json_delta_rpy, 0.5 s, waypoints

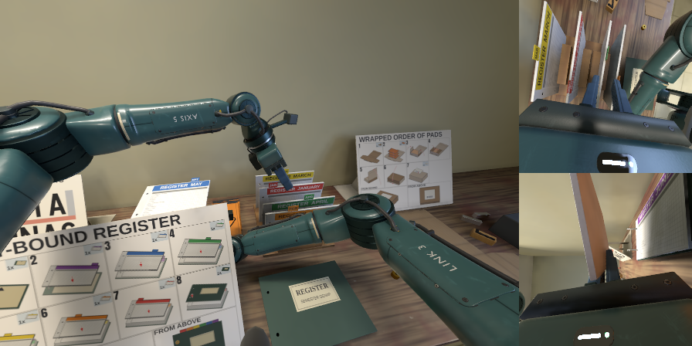R 476 236 116, 47 88 4, 19 -6 -98, 5. L 485 -78 231, 1 -50 -86, -99 -10 5, 24. Base. Camera 119 -2 492, 84 -2 -54, -2 -100 0

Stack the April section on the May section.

{"right": {"position": {"x": 13.6, "y": 61.6, "z": -43.9}, "rotation": {"roll": -2.4, "pitch": 10.7, "yaw": 3.7}, "grip": 0.00}, "left": {"position": {"x": 0.5, "y": -10.3, "z": -22.4}, "rotation": {"roll": 0.5, "pitch": -2.8, "yaw": 1.8}}, "base": {"forward": 0.1, "left": 0.1, "turn_left": 0.0}}
